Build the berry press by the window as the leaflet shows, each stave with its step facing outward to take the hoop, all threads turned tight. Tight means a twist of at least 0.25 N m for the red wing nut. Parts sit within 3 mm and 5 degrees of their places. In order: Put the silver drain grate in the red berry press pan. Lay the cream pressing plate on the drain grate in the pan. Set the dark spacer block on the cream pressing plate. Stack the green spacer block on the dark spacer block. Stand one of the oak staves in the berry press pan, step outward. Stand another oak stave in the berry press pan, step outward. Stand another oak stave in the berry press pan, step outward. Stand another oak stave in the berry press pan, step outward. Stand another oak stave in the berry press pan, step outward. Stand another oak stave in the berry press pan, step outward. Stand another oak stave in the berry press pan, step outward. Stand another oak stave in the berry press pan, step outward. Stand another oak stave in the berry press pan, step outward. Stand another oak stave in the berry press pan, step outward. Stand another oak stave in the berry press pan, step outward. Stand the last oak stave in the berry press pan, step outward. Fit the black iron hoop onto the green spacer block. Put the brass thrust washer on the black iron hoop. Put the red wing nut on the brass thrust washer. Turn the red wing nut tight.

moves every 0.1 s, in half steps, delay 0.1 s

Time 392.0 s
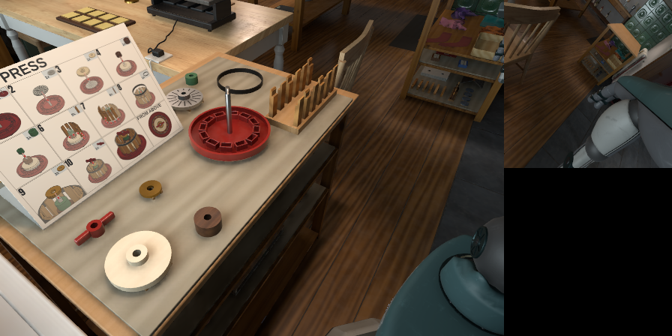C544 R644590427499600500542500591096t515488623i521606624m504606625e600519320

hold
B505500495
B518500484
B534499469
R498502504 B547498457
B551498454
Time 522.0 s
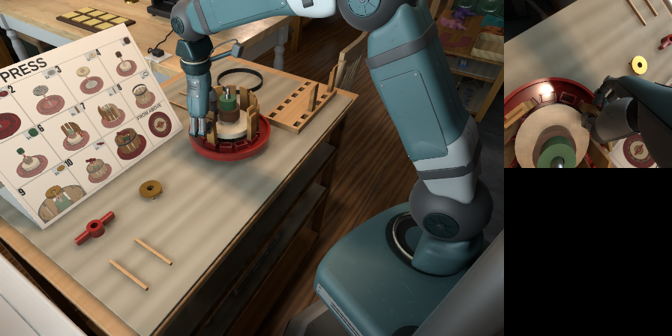C544 R478618417527580554465560428005t520559615i523578595m504580600e541533362

hold
hold
Rt498491505
R500500500
Rt499491505
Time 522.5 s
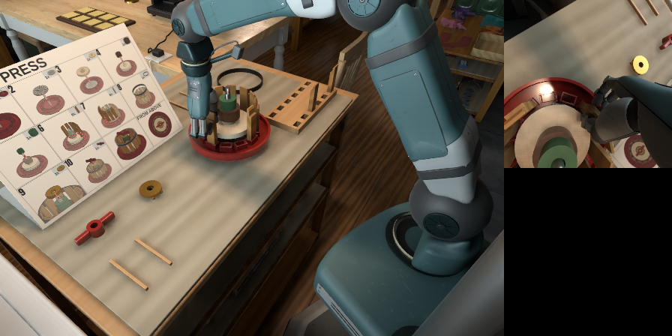C544 R478619417527580554465560428008t519556617i523578595m504579600e541533362

Rt498491504i500501500m500501500
Rt498491504
Rt498492503
hold
Rt499497501
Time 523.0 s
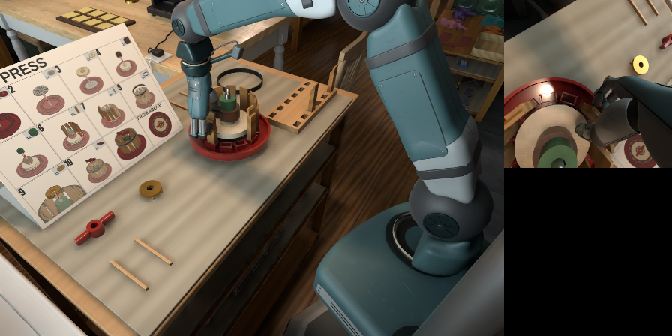C544 R478619417526580554465560428022t516543623i523578595m504580600e541533362

hold
hold
R498484498
R498462496
R498434496500502500500
R508416501500506500500
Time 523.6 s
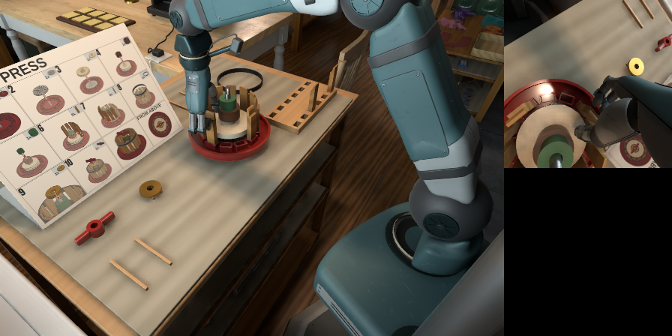C544 R478614416527580554465560428024t516540624i523578595m504580600e541533361

R544424507500526500500
R583450514500548500500
R607474518500562500500
R615490521500566500500
R614498527500568500500
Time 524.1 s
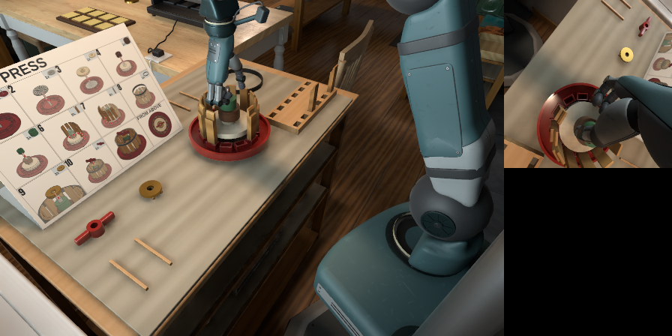C544 R496599419543580542441560446024t516540624i523578595m504580600e552527358

R614500535498570500500
R609500546498572500500
R604500558498572500500
R599500574500572500500
R592500585500574500500
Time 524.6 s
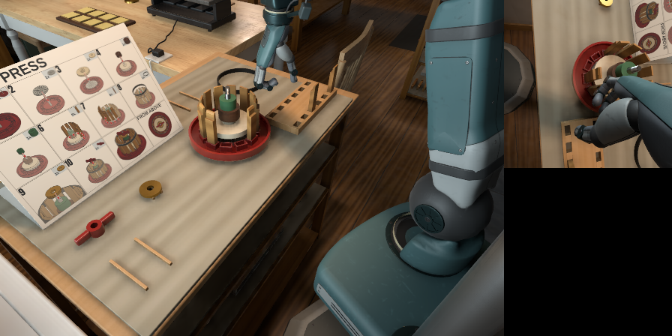C544 R529599431560580502420560497024t516540624i523578595m504580600e565524359

R585504593500572500500
R579514594500568500500
R568542581500558500500
R550572560500542500500
R526588532500522500500
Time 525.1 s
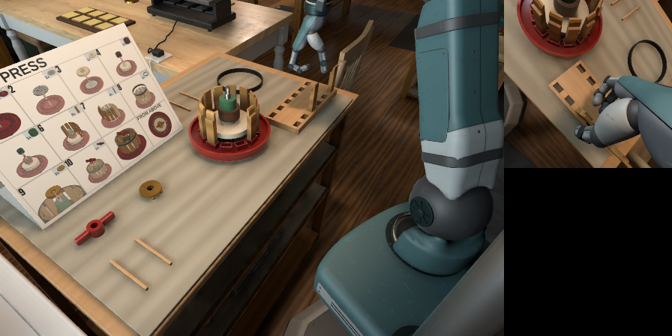C544 R546605449553580471430560538024t516540624i523578595m504580600e567528372

R509586511
R502568498502500500500
R502546496
R502522498
hold
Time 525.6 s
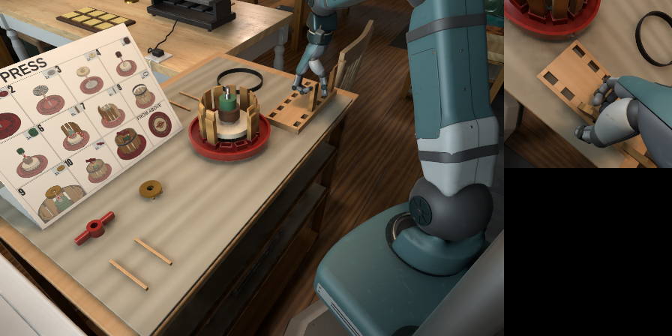C544 R549623451551580468433560543024t516540624i523578595m504580600e567532379

hold
R500500500
Rt501508498
Rt502509497
Rt502509496
Rt502509496
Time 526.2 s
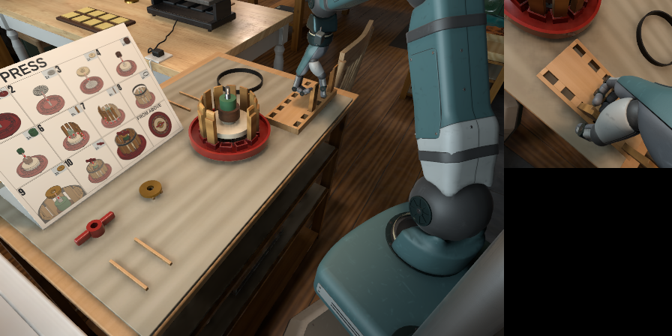C544 R549623452551580468432560543017t517547622i523578595m504580600e567532379

Rt502509496
Rt502509495
Rt502509495
Rt502508495
Rt502508494
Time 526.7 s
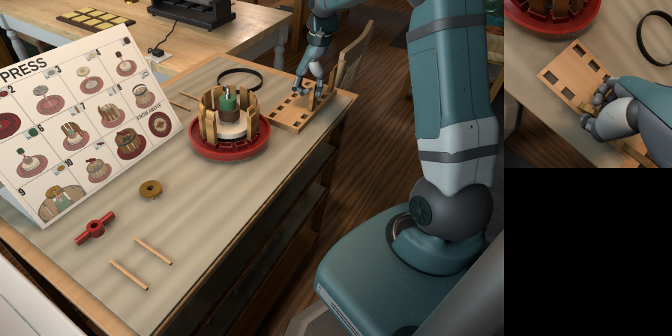C544 R549623452551580468432560543006t519558616i523578595m504580600e567532379

Rt501508494
Rt501507495i500499500m500499500
hold
hold
R500480498
R499460490500496500500
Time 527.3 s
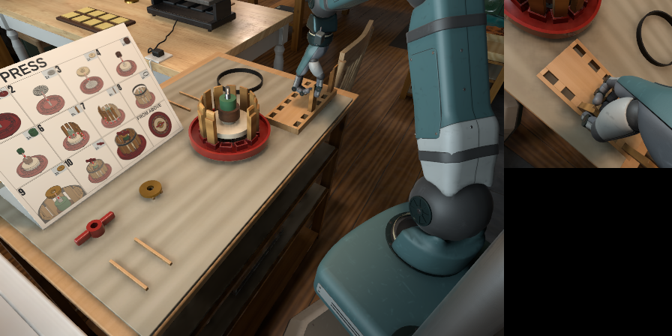C544 R549623452551580468432560543005t520560615i523579594m504581600e567532379

R497452454500478500500
R490458413500456500500
R464468395500432500500
R438476397500414500500
R414486411500402500500
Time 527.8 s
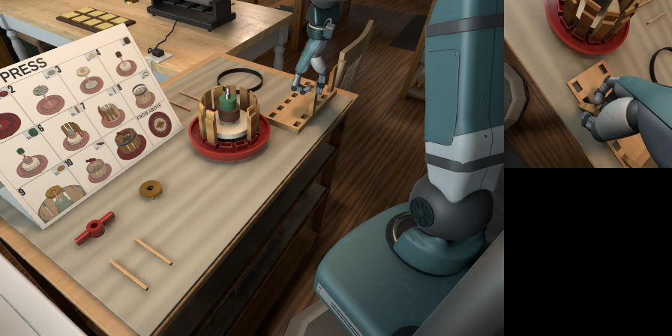C544 R544612435559580490421560515005t520560615i523579594m504580600e569523360

R405490423500398500500
R401492428500398500500
R401492432500398500500
R400492436500398500500
R400492442500398500500
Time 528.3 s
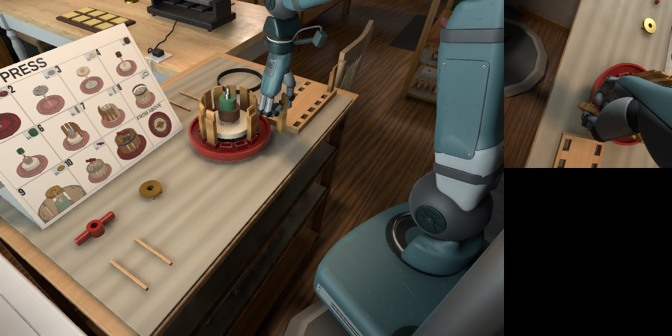C544 R519609417544580541440560447005t520560615i523579594m504580600e565521350

R395494456500400500500
R391496476500406500500
R393502506502422500500
R405510531502442500500
R442524528500468500500
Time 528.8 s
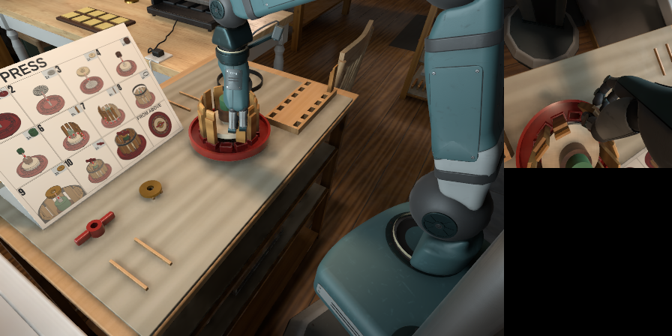C544 R490609412501579561497561421005t520560615i523579594m504580600e554525354

R477532512500488500500
R496522502
hold
hold
hold
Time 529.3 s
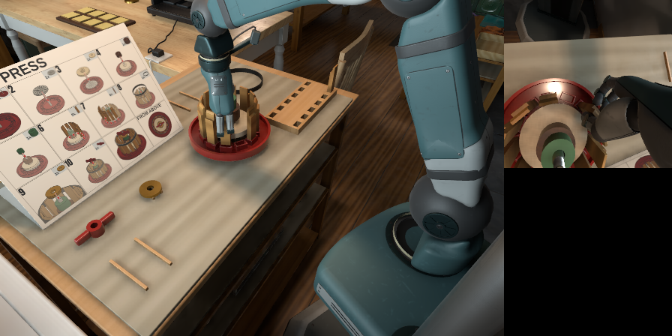C544 R485614415495579561505561421005t520560615i523579594m504580600e550527356

hold
hold
R502504500500498500500
R502510502
R500514502
R500516500
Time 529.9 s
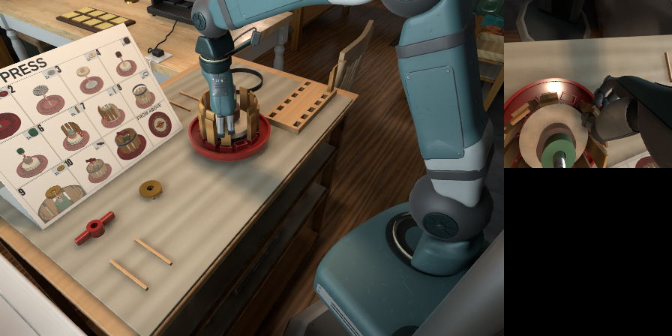C544 R485614415495579561505561421005t520560615i523579594m504580600e550527356

R500518500
R500516500
R500510500
hold
hold
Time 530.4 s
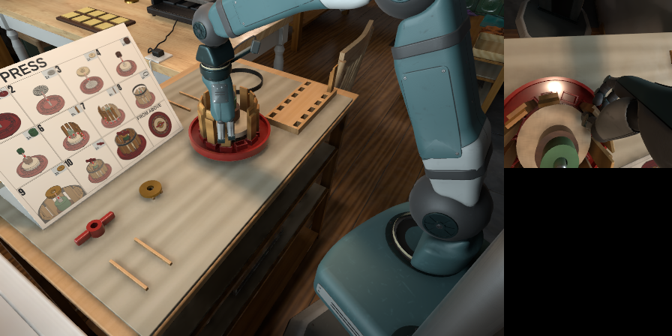C544 R485618415495579561505561421005t520560615i523579594m504580600e549527357

hold
Rt498491505i500499500
Ri500499500
Rt499491505i500501500
Rt498491504i500501500m500501500
Rt498491504
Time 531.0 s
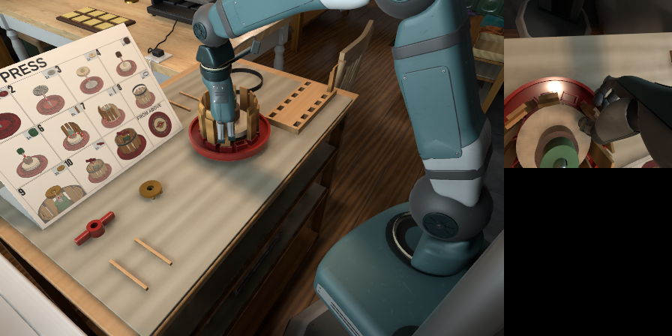C544 R485618415495579561505561421013t518551620i523579594m504580600e549527357

Rt498491503
hold
Rt499496501
hold
hold
R500488496
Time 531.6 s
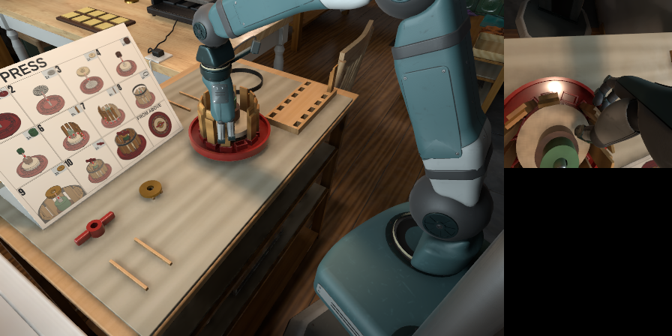C544 R485618415495579561505561421025t516541624i523579594m504581600e549527357

R501472492
R508448499500506500500
R517426511500514500500
R532414528500526500500
R547412542500540500500
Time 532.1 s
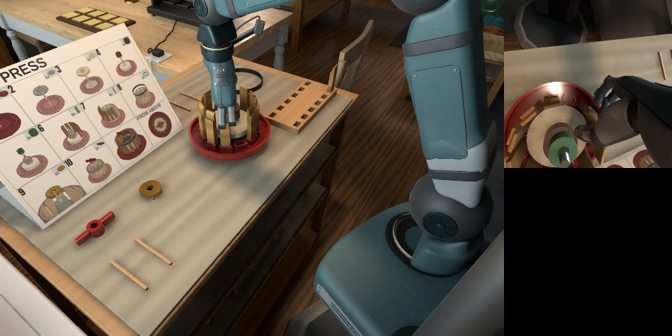C544 R487606416499579561500561421025t516540624i523579594m504581600e552526355

R564428557500554500500
R575450568500564500500
R583472574498568500500
R585488577498570500500
R586496579500572500500
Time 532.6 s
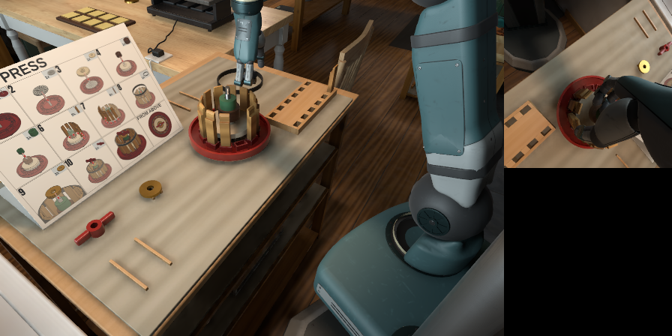C544 R507592432530580553459560432025t516540624i523579594m504581600e558525358

R588500579500572500500
R590500579500572500500
R590500581500574500500
R590500581500574500500
R590500581500572500500
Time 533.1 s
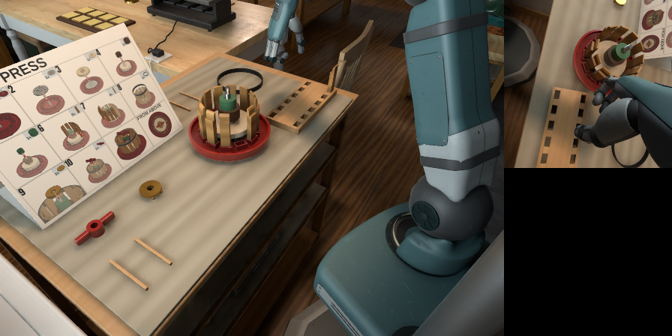C544 R534592454557580518424560476025t516540624i523579594m504581600e562530374

R592504581500570500500
R592514579500570500500
R589534577500568500500
R579554570502560500500
R566578557502550500500
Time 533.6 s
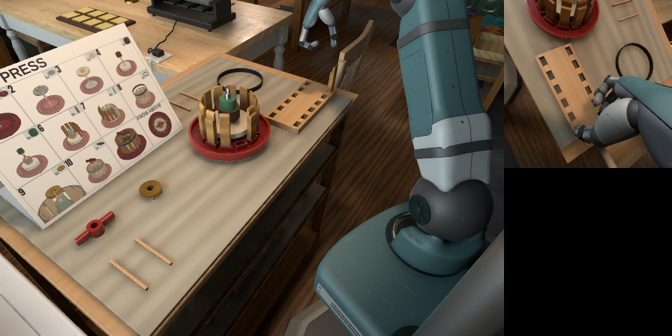C544 R558598472557580481424560525025t516540624i523579594m504581600e568541391

R553594544500540500500
R536594531500526500500
R524584522502516500500
R514562507502508500500
R508542499
